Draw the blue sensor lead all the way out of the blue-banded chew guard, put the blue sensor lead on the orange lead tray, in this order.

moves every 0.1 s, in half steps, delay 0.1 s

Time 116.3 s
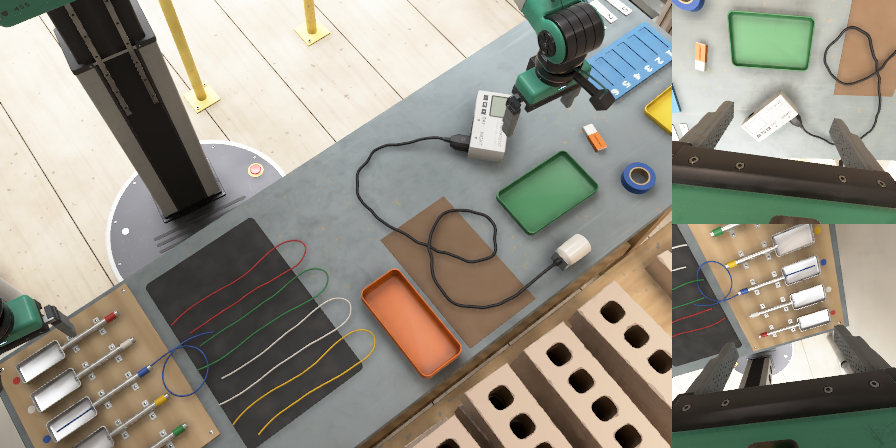C566 R370754314499600500411499454110e287713354 L571757415500600500412500453110e526691496

hold
hold
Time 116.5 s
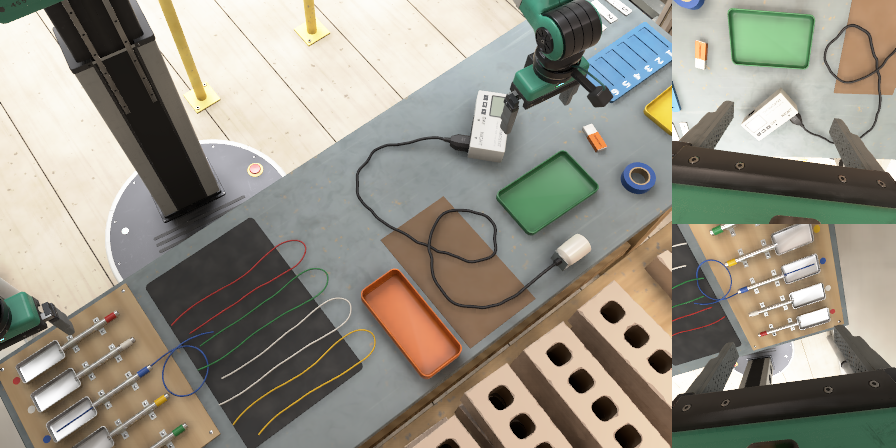C566 R370754314499600500411499454110e288713354 L571757416500600500412500453110e526691496

hold
hold
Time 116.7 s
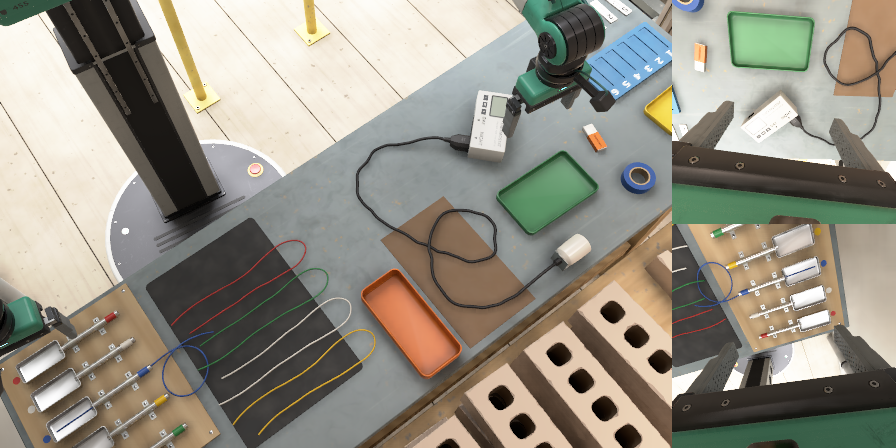C566 R371755312499600500411499454110e288713353 L572758414500600501412500453110e526691495

hold
hold
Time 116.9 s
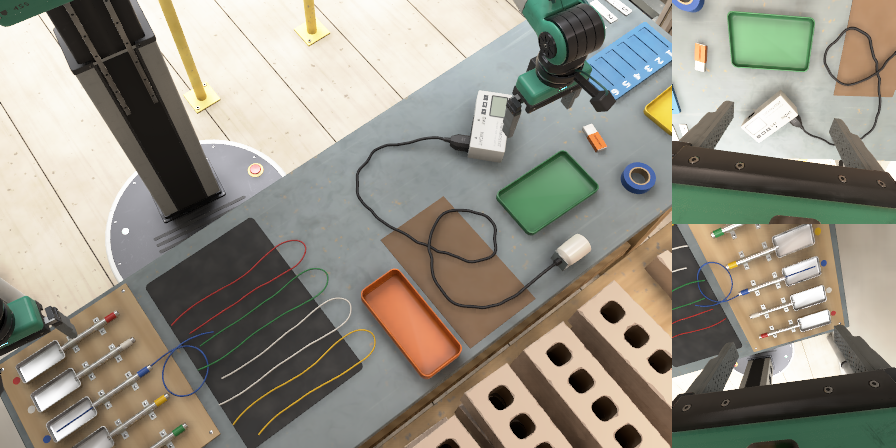C566 R371755313499600500411499454110e288713353 L572758415500600500412500453110e526691495

L482502492500504500500
L465506482497508499493
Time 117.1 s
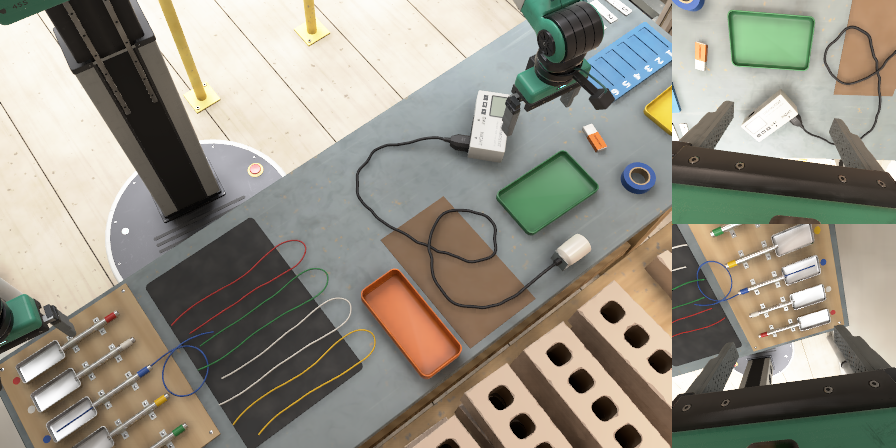C566 R370754313499600500411499454110e288713353 L571757415500600500412500453110e526691496

L441512472497514497500
L423514464495520498488
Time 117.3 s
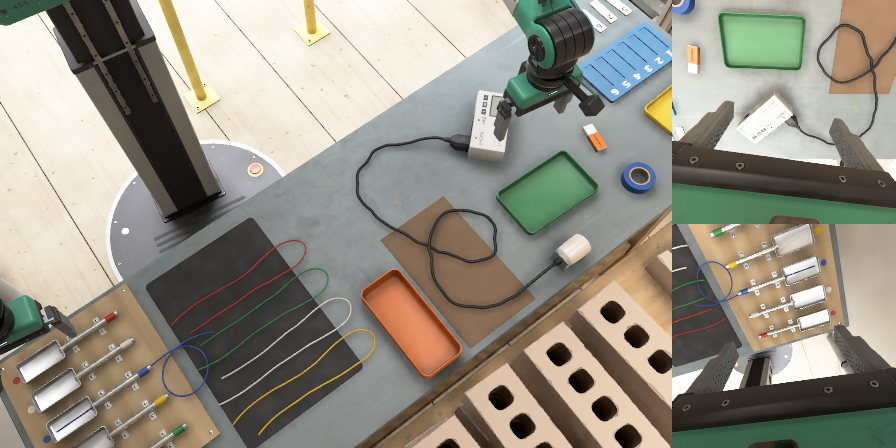C566 R371755313499600500411499454110e288713353 L567759412501600499410500457103e525692496

L409518456495524498500
L404518452495524498494
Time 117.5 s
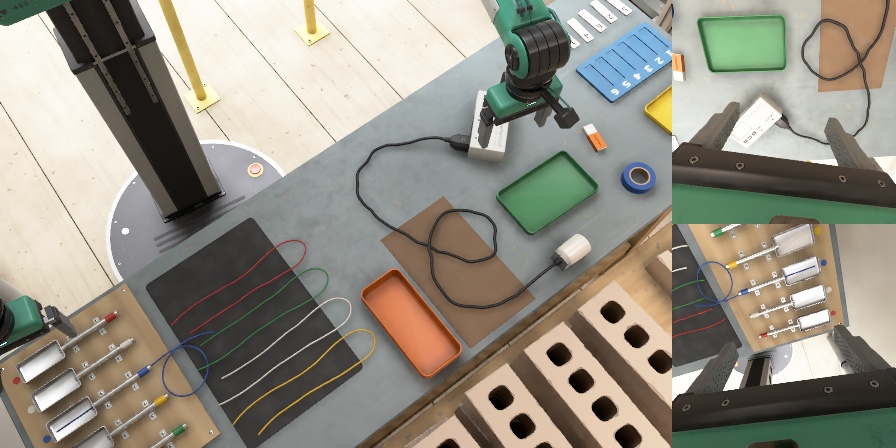C566 R371755313499600500411499454110e288713353 L559761408502600498407501464098e524694496

L401520451493524499500
L401520451494524500495
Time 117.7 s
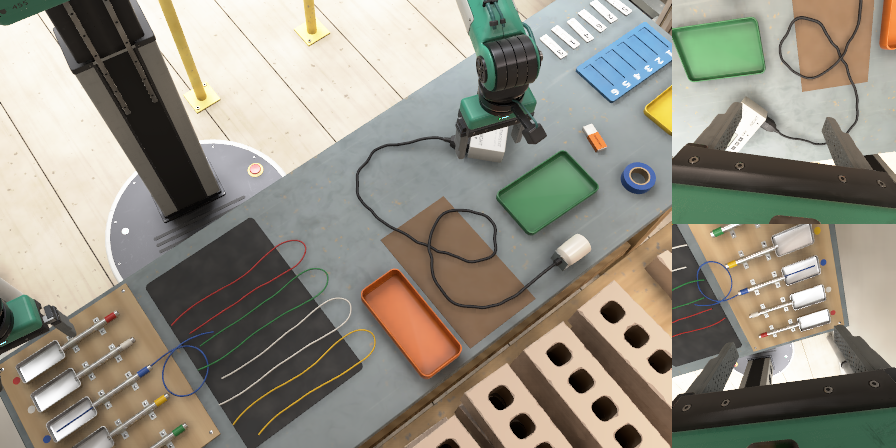C566 R370755313499600500411499454110e288713353 L548763403502600496404501473092e523697495

L401520451494524500500
L403520450493526499494
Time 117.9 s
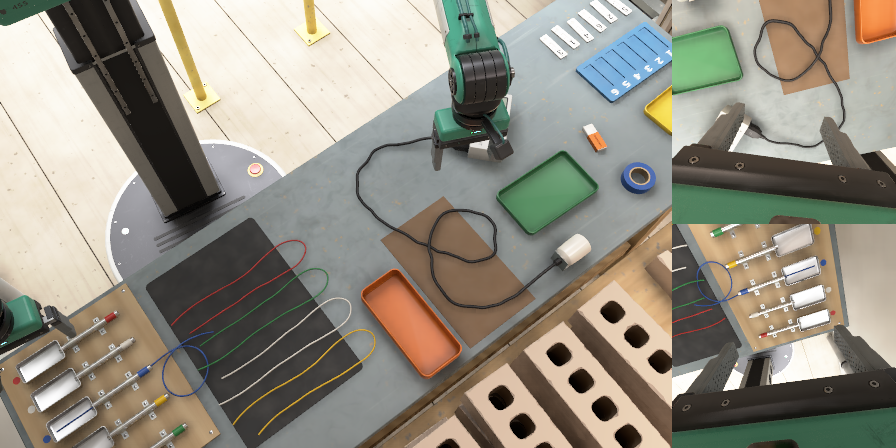C566 R370755313499600500411499454110e288713353 L538766397502600493402500482087e521700493

L401520451493526499500
L399520452494524500495
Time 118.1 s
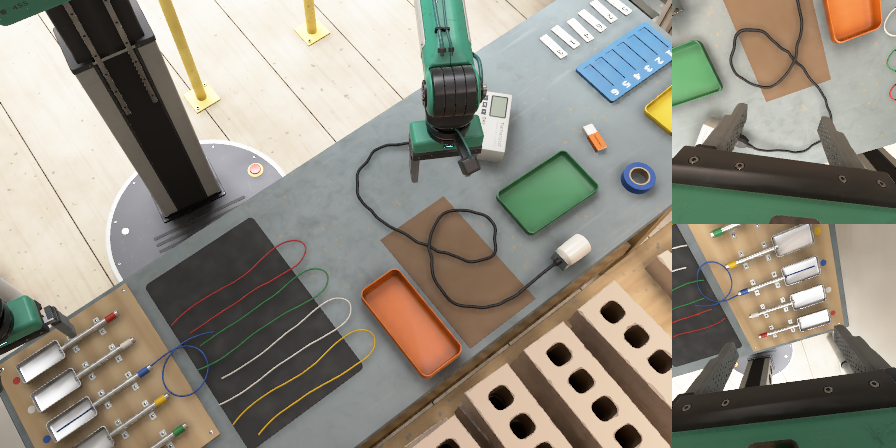C566 R370755313499600500411499454110e288713353 L528768391502600491400501491081e519704490

L401520451494524500500
L404520452494526500494
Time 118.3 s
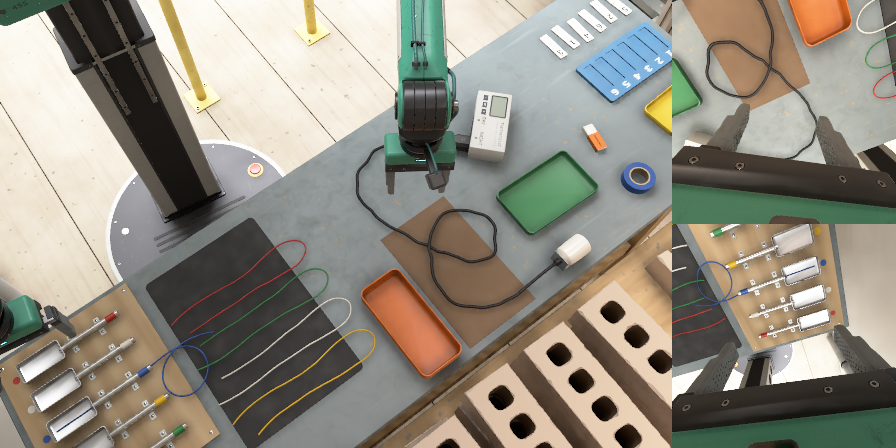C566 R370755313499600500411499454110e288713353 L517770386501599488400501500076e516709486

L402520453492526501500
L401520451493524503495
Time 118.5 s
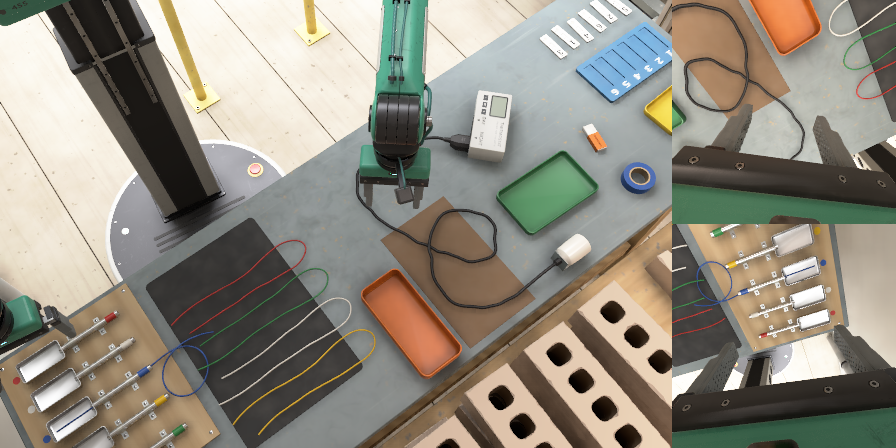C566 R370755313499600500411499454110e288713353 L507773381499599486401501510070e513713482

L401520451494524502500
L402520453494524502494
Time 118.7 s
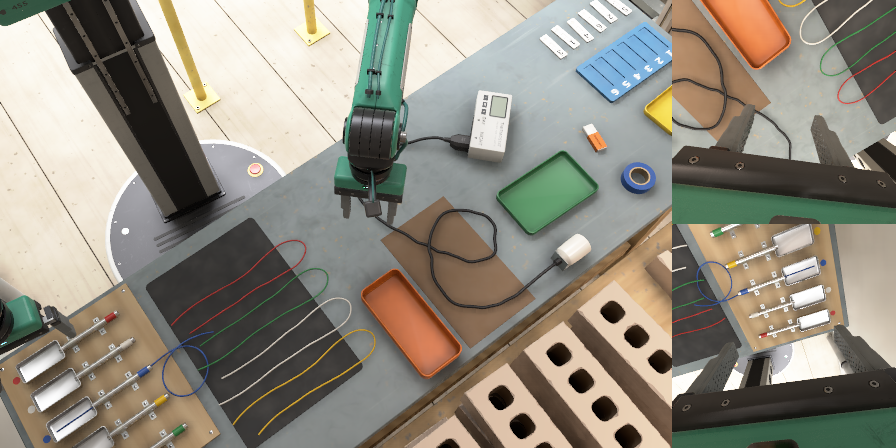C566 R370755313499600500411499454110e288713353 L496775375497599484402500519065e510716478

L402520453494524500500
L402520453493526503494
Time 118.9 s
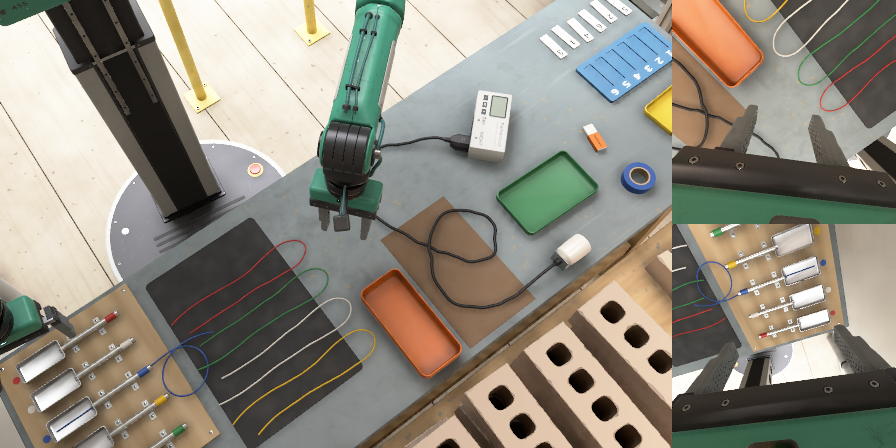C566 R370755313499600500411499454110e288713353 L486778370495598482404500528059e506720472

L400520454493526503500
L402520453494524502495
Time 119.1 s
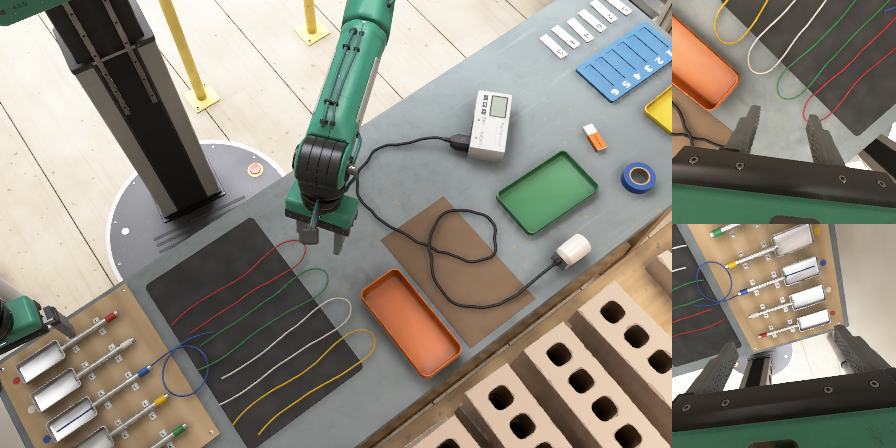C566 R370755313499600500411499454110e288713353 L475780364492598481407500537053e502723467

L400520454494524502500
L402520453494524502494
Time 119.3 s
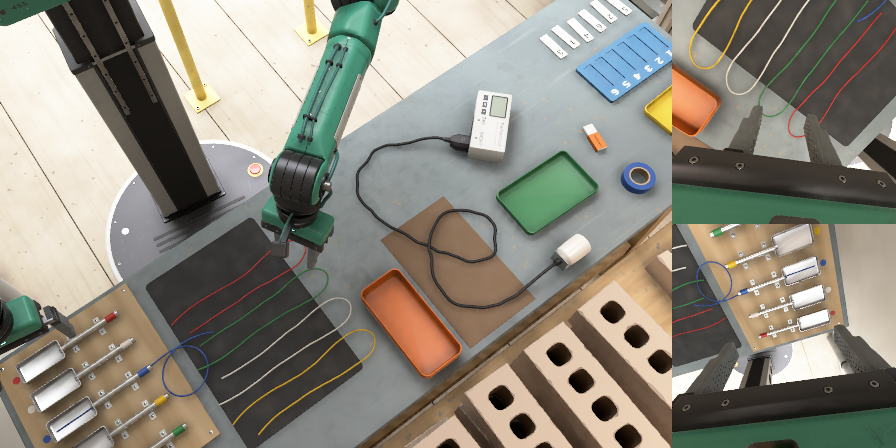C566 R370755313499600500411499454110e288713353 L465783359490597480411500545048e497726461

L402520453493524505500
L402520453493526505495
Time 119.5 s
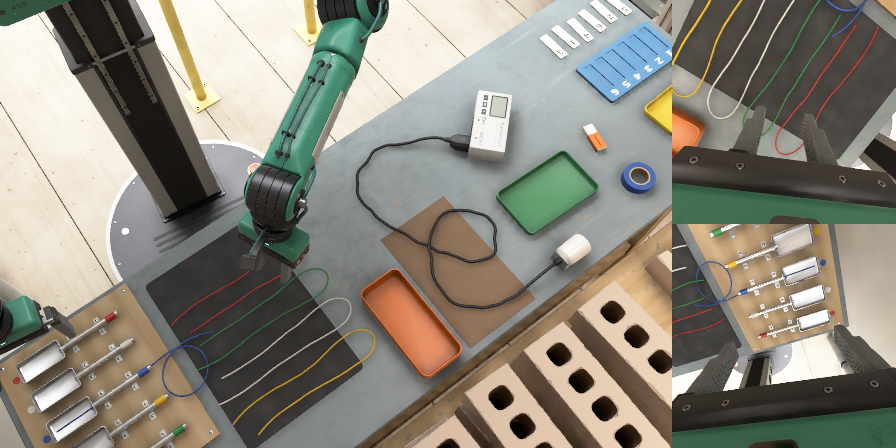C566 R370755313499600500411499454110e288713353 L454785353487597479415500553042e493728455

L402520455495526504500
L402520455495524504494
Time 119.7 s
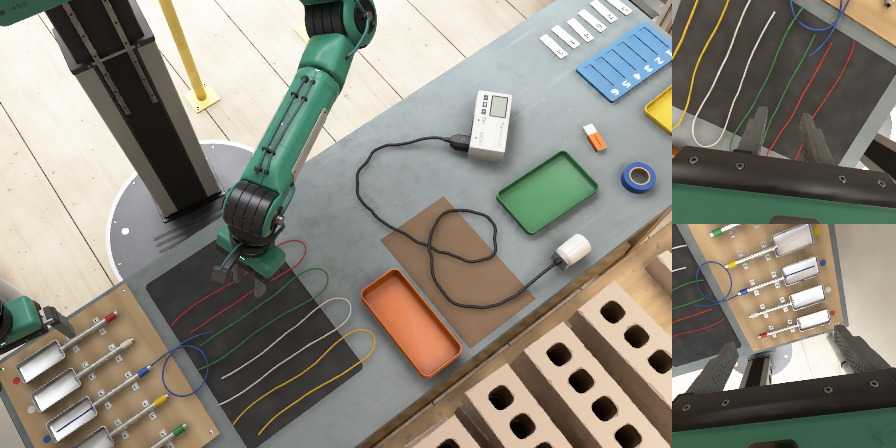C566 R370755313499600500411499454110e288713353 L443787348483596478421500561037e487730448

L402518455493524505500
L401520456493524505495
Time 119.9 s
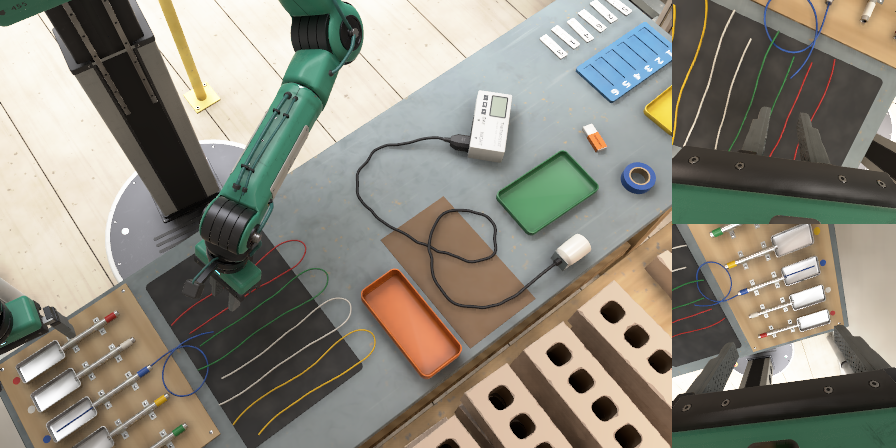C566 R370755313499600500411499454110e288713353 L433790343480596478427500568031e482731442

L405524456495524504500
L412530458497522503497
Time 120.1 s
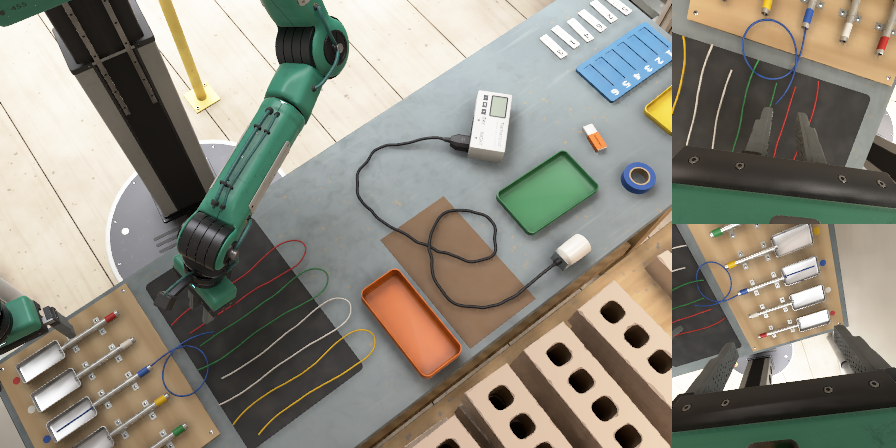C566 R370755313499600500411499454110e288713353 L422793338476595479433500574026e476731435

L430544465497514503500
L453554474
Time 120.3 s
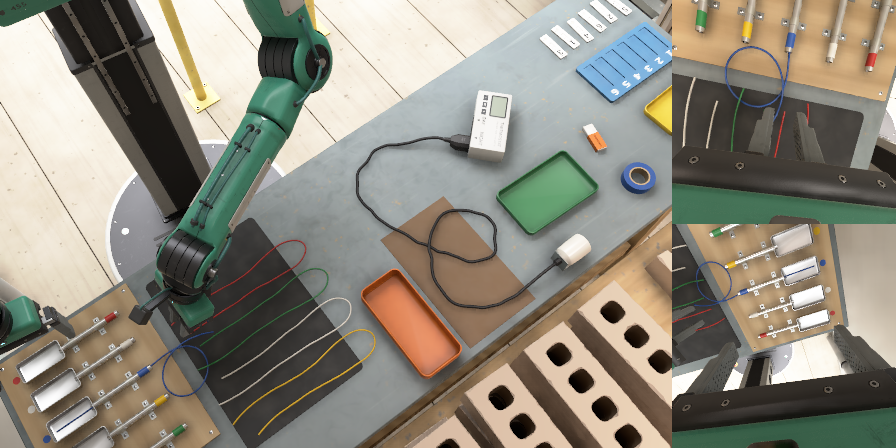C566 R370755313499600500411499454110e288713353 L413796332474594480439500579023e469731428

L473548485
L484532493
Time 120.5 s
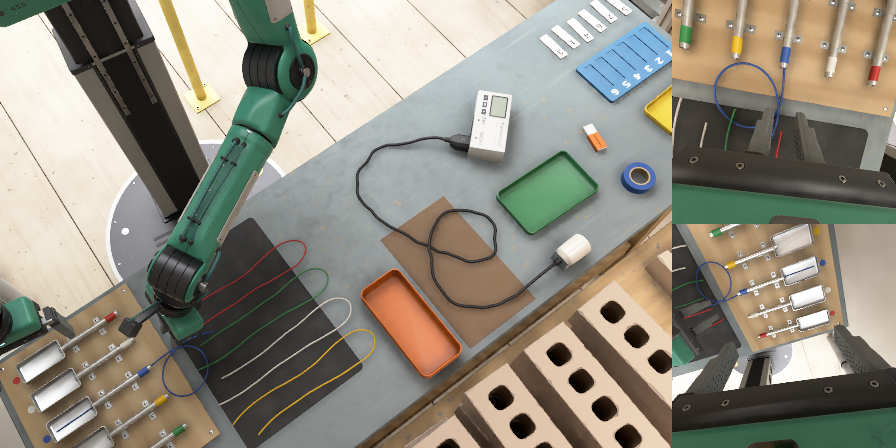C566 R370755313499600500411499454110e288713353 L409803330473594480440500580023e463730424

L495516498
L501504502
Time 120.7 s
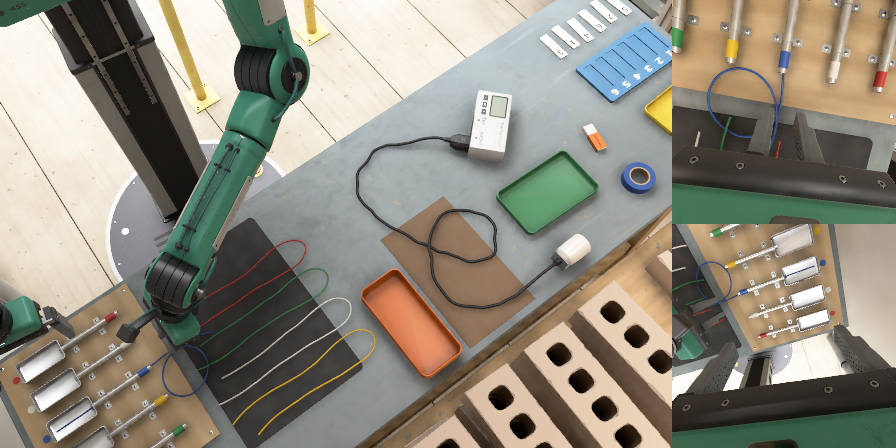C566 R370755313499600500411499454110e288713353 L407806329473594480440500580023e460730423

hold
hold
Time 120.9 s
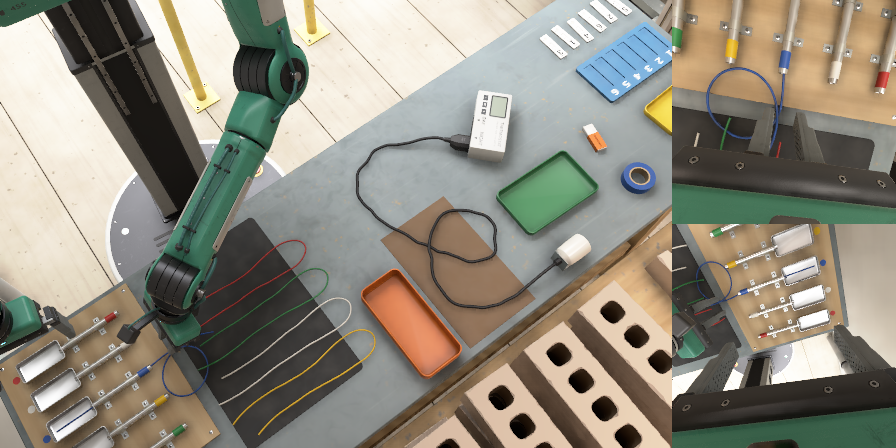C566 R370755313499600500411499454110e288713353 L407806329473594479440500580023e459730422

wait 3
L501496504
hold
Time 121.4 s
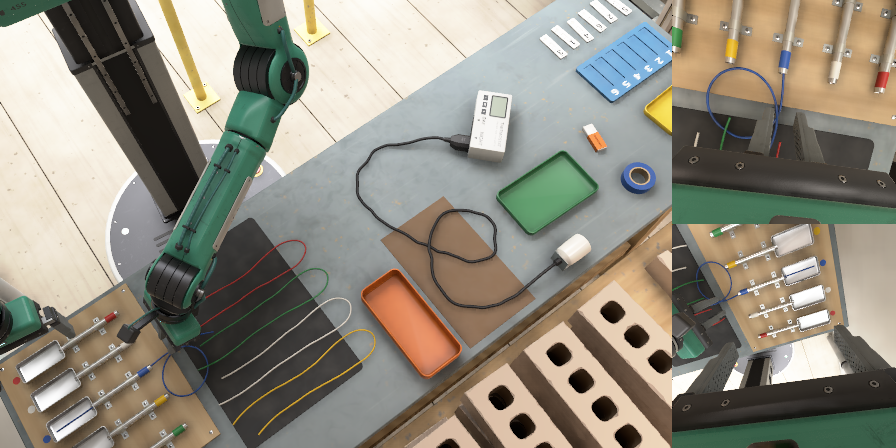C566 R370755313499600500411499454110e288713353 L407806329473594479440500580023e459730422

hold
hold
L503510501500502500500
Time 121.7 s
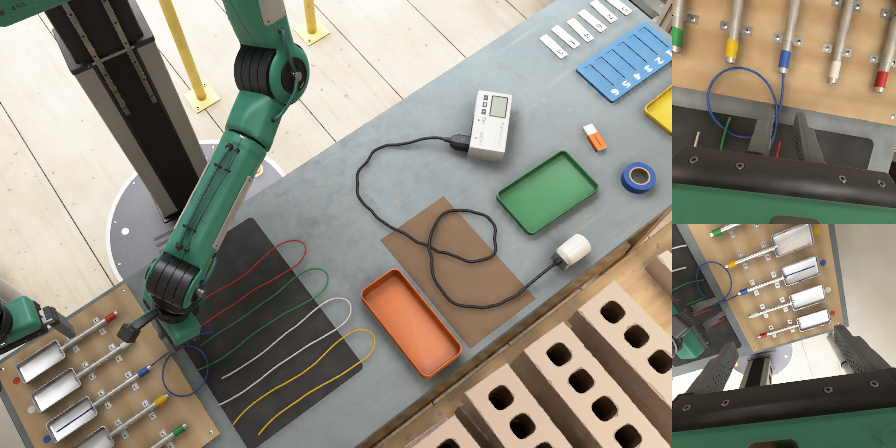C566 R370755313499600500411499454110e288713353 L408806329473594479440500580023e459730423

L506520500
L507524497
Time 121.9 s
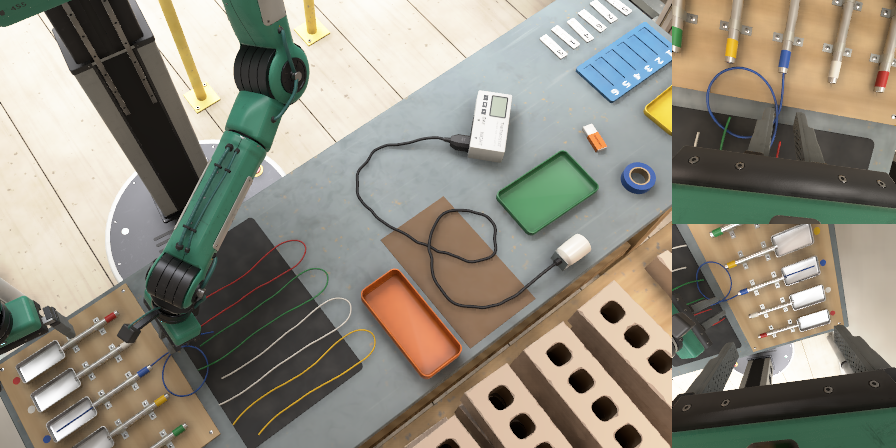C566 R370755313499600500411499454110e288713353 L408807329473594480440500580023e459730422

L505524496
L504520499
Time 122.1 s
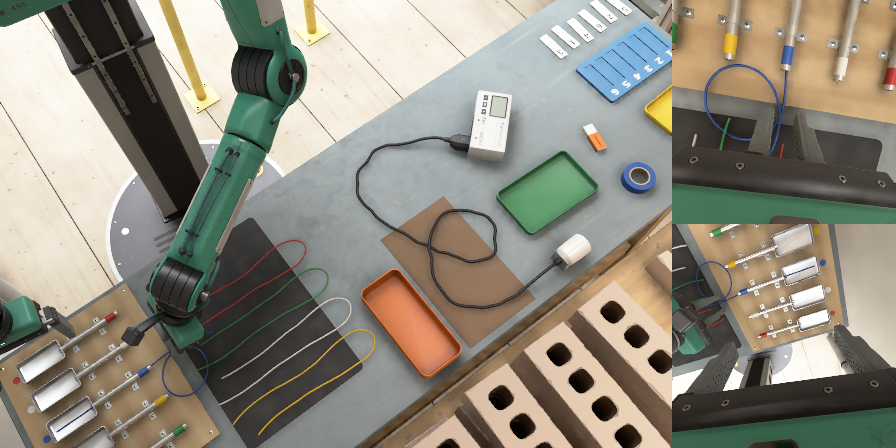C566 R370755313499600500411499454110e288713353 L408810329473594480440500580023e458730421

L503516501
L501508504
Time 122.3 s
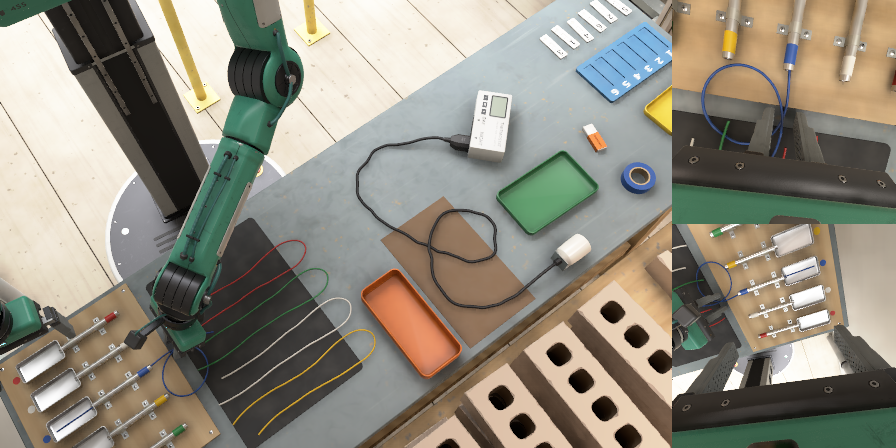C566 R370755313499600500411499454110e288713353 L409812328473594480440500580023e457730421

hold
L501498502
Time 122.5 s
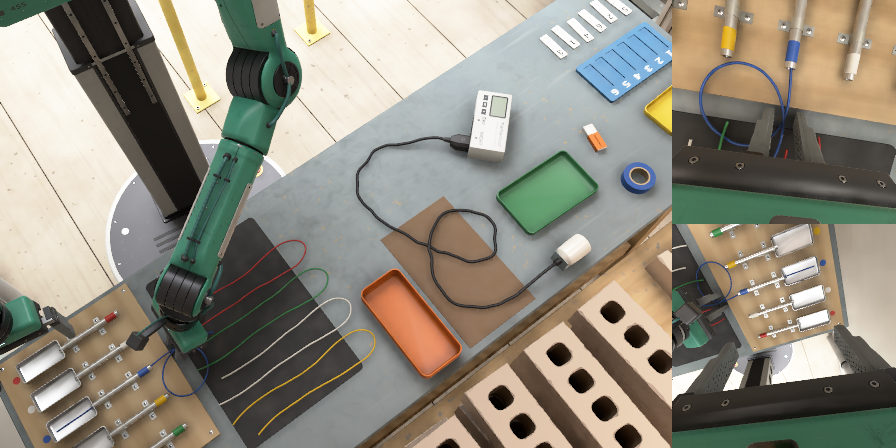C566 R370755313499600500411499454110e288713353 L409814328473594480440500580023e456730420

L501500502500500500477
hold
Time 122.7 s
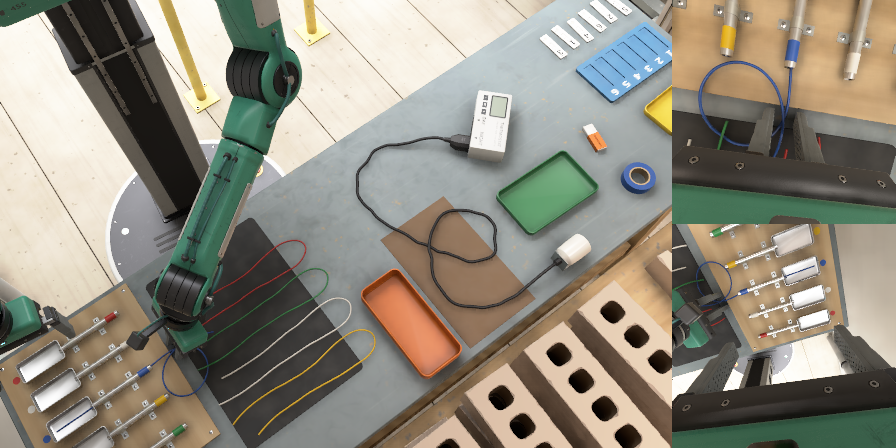C566 R370755313499600500411499454110e288713353 L409814328473594480440500580023e456730420

L499498503
hold
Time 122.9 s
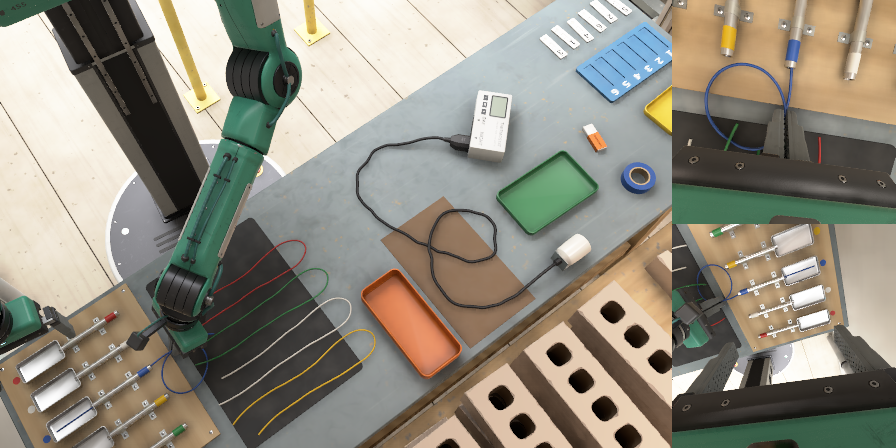C566 R370755313499600500411499454110e288713353 L409814328473594480440500580002e456730420

L501496502
L502480499
L506462498
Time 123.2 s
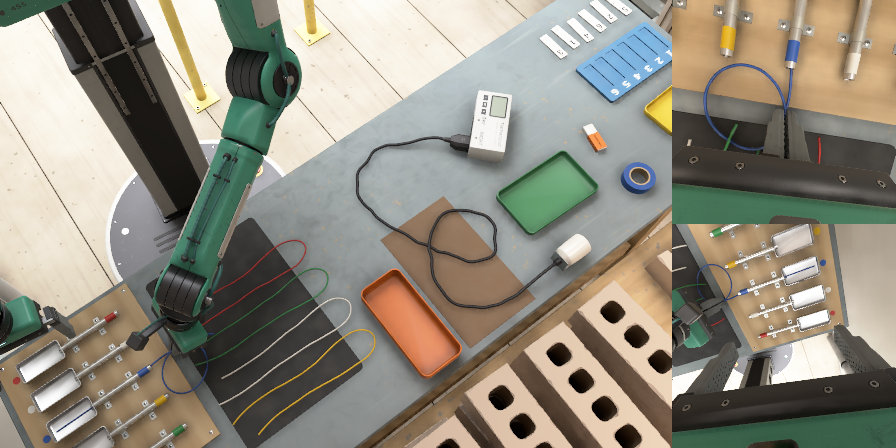C566 R370755313499600500411499454110e288713353 L409814328473594480440500580002e456730420

L511446496
L513436495
